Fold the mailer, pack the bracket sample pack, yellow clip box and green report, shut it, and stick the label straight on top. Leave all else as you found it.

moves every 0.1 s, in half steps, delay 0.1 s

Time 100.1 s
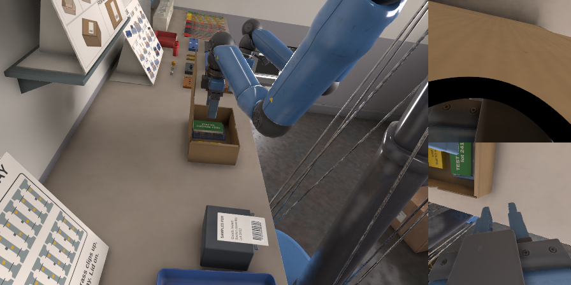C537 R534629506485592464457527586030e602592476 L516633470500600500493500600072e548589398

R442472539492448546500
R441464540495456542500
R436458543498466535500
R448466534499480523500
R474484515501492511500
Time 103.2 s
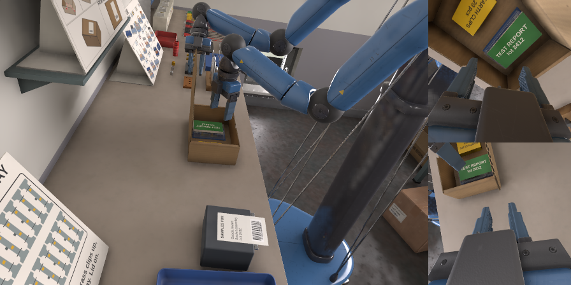C537 R498619510502579439400503500030e573582525 L525633469500600500443500582072e589589424

B497483522
B498491512
hold
hold
hold
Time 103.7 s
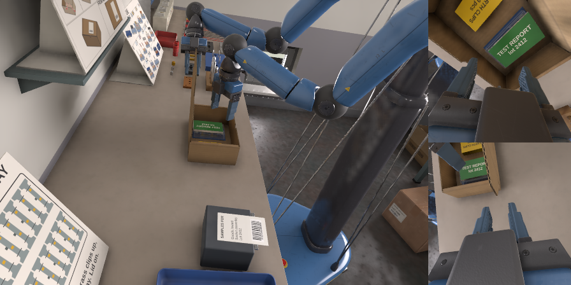C537 R496619508507579439400503493030e570582529 L526633469500600500437500578072e593589429

hold
hold
hold
hold
hold
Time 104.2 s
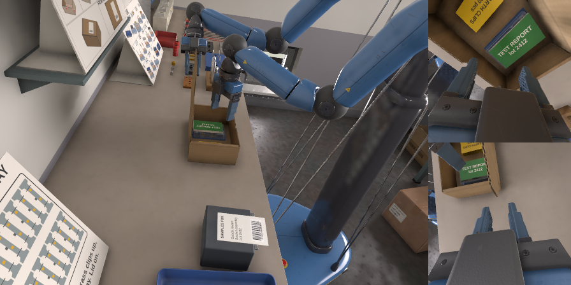C537 R496619508507579439400503493030e570582529 L526633469500600500437500578072e593589428

hold
L502498461506522495500
L501496423513544493500
L501496415516558495500
L502498419520566496500
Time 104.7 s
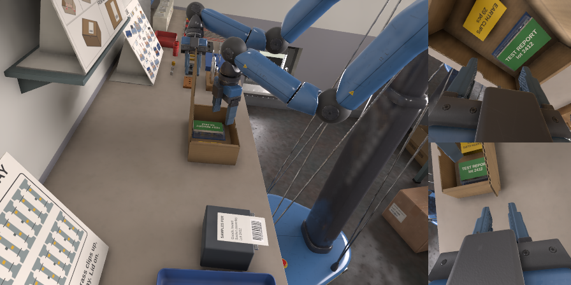C537 R496619508507579439400503493030e570582529 L526633460503600505451497587072e595590424

L502498421523570499500
L500496425526570504500
L502496425527568508500
L502498425527566513500
L500496425528566517500
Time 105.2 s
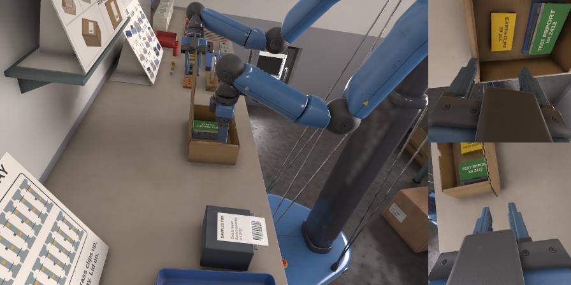C537 R496619508507579439400503493030e570582529 L526632438510597524514475596072e598591415

L498494426528564523500
L491492428529562528500
L483490432528560532500
L468484442526558537500
L456478453525556541500
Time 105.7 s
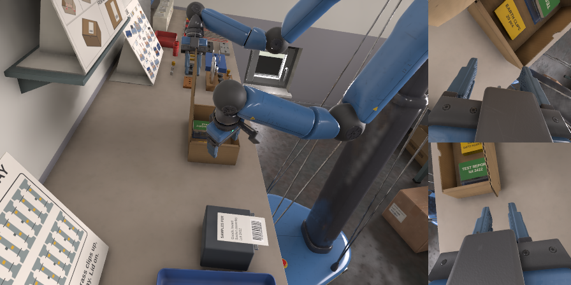C537 R496619508507579439400503493030e570582529 L524630418509589544572463559072e597591408

L447472467522554544500
L440470477520550544500
L428464484516538536500
L422462488511524526500
L450474493504512514500
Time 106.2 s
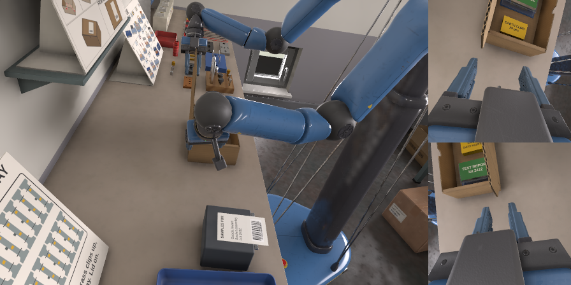C537 R496619508507579439400503493030e570582529 L509622409500580560599491512072e583585400

L484492497
hold
L502498501
hold
hold
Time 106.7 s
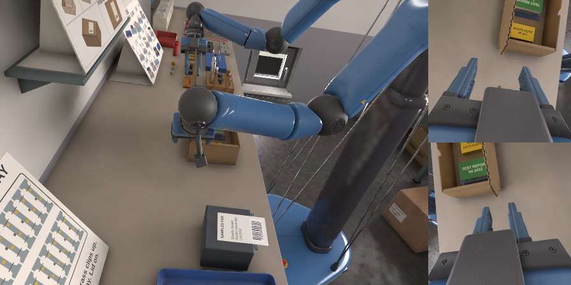C537 R496619508507579439400503493030e570582529 L502619408499579562600496506072e578582398

R502500467499500502500 L501500523501500503460
R504498439 L501500544501500504460
R507498444499500502500 L501500544499500502460
R504498461 L500498534
R502498480 L500500519500500500471
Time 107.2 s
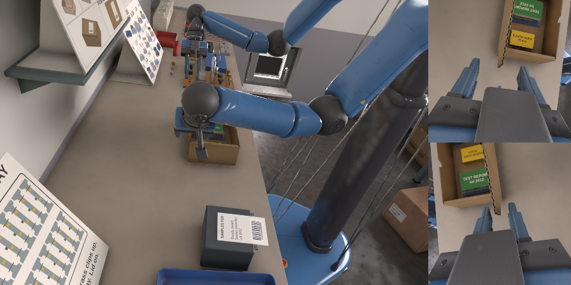C537 R496619498506579439400502493030e572584525 L502619415498579561600498506058e580584401

L500500506
hold
R500500500
hold
hold
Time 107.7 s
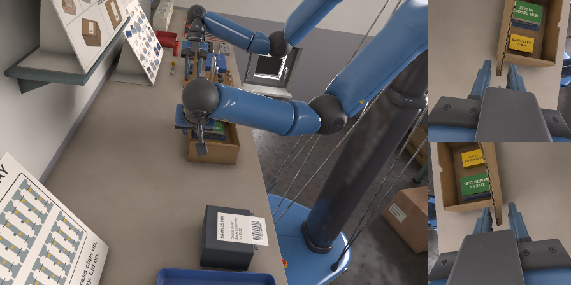C537 R497619496505579439400502493030e572584524 L502619418498579561600498506029e580584402

R500500500500500500470 L500498500500500500470
hold
L500500500
hold
hold
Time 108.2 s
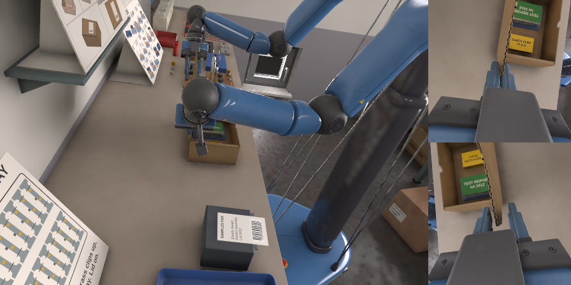C537 R497619496505579439400502493026e572584524 L502619417498579561600498506006e580584402

hold
hold
hold
R509500499499518502500 L510500503501482503500
R525500499498548506500 L525502506502450507500
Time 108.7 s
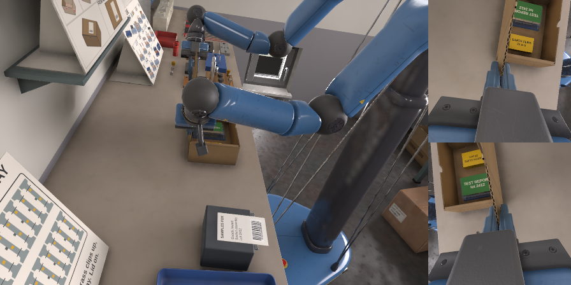C537 R497619496504579439400502495006e572584524 L502619417496579561600499508006e580584402

R539502495497568510500 L537502509503430509500
R543504488494576513500 L541504515503426511500
R541504483494576513500 L540506521504426514500
R536506478492574512500 L534508525508424515500
R531508476490572513500 L527508527510426516500
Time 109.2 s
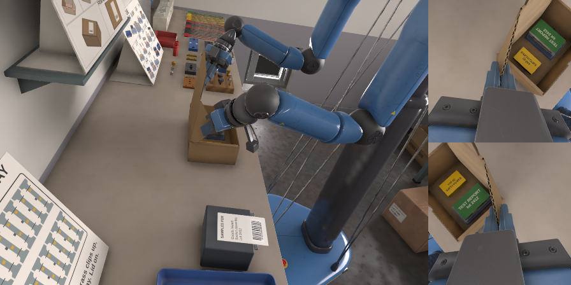C537 R507620494457575449419493558006e605594521 L512620421451574546573506568006e612594410

R529510473487570515500 L523510528510430516500
R525508474488562513500 L517510526508436515500
R518508476488552511500 L513506525508444513500
R512508476488544511500 L510506522509454511500
R511508478488540511500 L506506521508460513500
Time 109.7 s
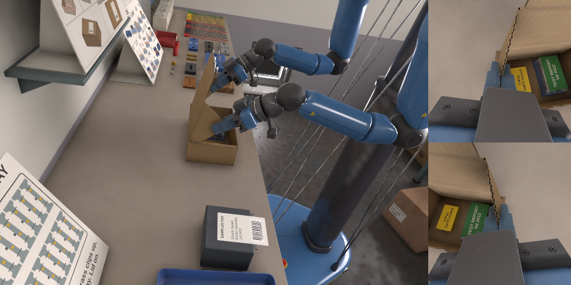C537 R513621488426563479468494595006e631592525 L517622427424563512520505598006e640592410

R510508480490538513500 L504506520510462516500
R510510480490536513500 L507506519510462516500
R513514485490530520500 L510510514508468521500
R515522492490518532500 L512518508504480533500
R518526497494508538500 L515524505503492539500
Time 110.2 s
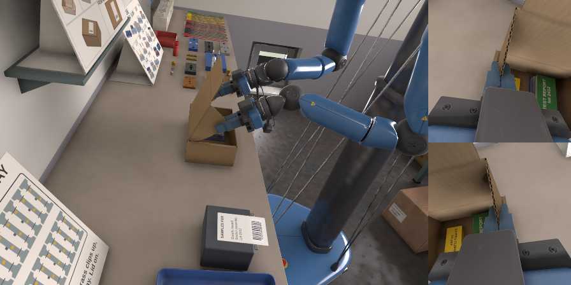C537 R516624484412548500501502600006e630592532 L519625432413549489486498599006e641591402

R517528499497500537500 L516524503498500539500
R514528502501494536500 L513522498495506536500
R511528505507488531500 L510520495492510533500
R509526505509486526500 L508518494490512526500
R506518502504492514500 L505510497493508515500
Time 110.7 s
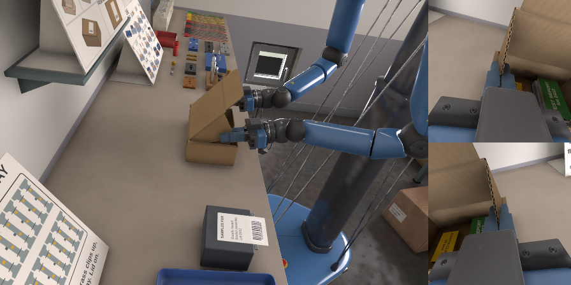C537 R519630485401515495496501600006e633591536 L523631432402516491491498600006e643590398

hold
hold
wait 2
R502504501503500499540
R502504501503500499540
R501504498501498498540
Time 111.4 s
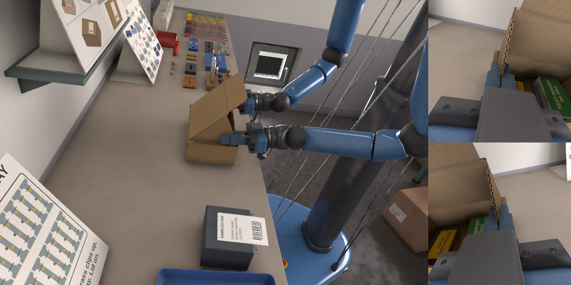C537 R520631485401511494494500600006e633591536 L524632431401512494493500600006e644590399

R501502498501498498540 L500500500
R500500500500500500530
hold
hold
hold
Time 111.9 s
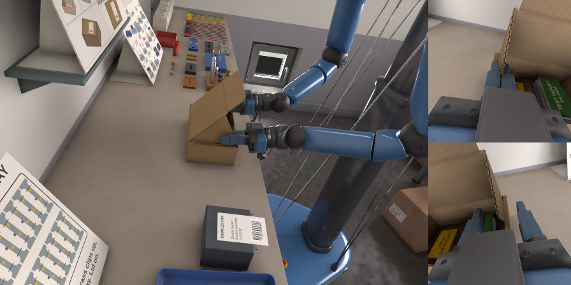C537 R520632485401512493493500600056e633591536 L523632431401512493493500600006e644590399

R510498501501500498500
R544488505504496495500
R572474516511498493500
R556450536533514496500
R528432553552528495500
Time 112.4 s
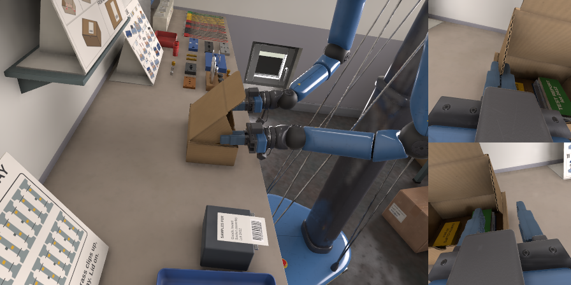C537 R529629486401516493492496600056e637588544 L523632431401512494493500600006e644590399

R514428557557528484500
R510428555556522474500
R500432542551510465500
R486434525546500460500
R475436513540494460500
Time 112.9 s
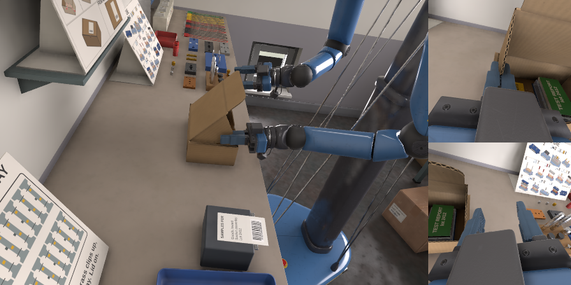C537 R533610500407530521503448585056e638586549 L524632431401512494493500600006e644590399

R466444502536484459500
R459450491535476456500
R457454483535468456500
R460456475534458458500
R465464464531450460500
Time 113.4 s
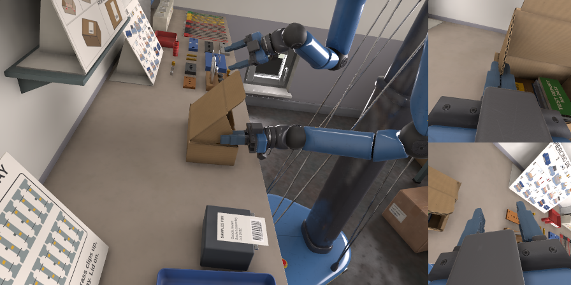C537 R524595500421557521464428559056e630592532 L524632431401512493493500600006e644590399

R477474453529442461500
R488484444527438467500
R497494442525434472500
R503502430519448481500
R506506406509476492500
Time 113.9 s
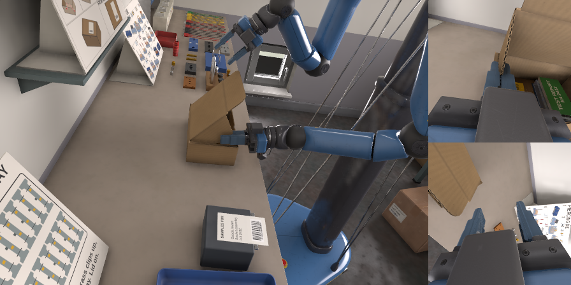C537 R519589486438578500422438505056e609594517 L524632431401512493493500600006e644590399

R508506387
R509506383
R508506385
R508506387
R506504412498500499500
